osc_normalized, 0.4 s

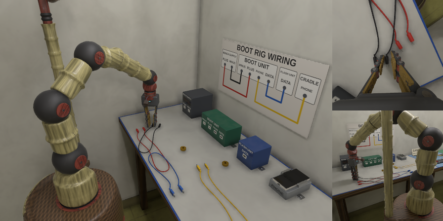R 312 465 849, 0 0 -100, -99 16 0, 22. Base. Camera 413 -717 1529, -1 89 -45, 100 0 -2

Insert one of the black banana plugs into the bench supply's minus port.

[-0.001, 0.000, -0.041, 0.000, 0.000, 0.000, 0.66, 0.000, 0.000, 0.000]
